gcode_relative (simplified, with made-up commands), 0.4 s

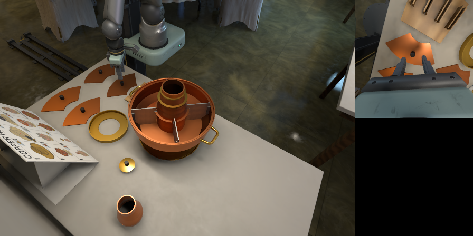R 80 -296 784, 1 0 -100, 54 -84 0, 42. Base. Camera 709 -803 1456, -31 53 -79, 82 57 6

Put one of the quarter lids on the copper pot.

G91 G1 X-7.9 Y-0.1 Z-26.8
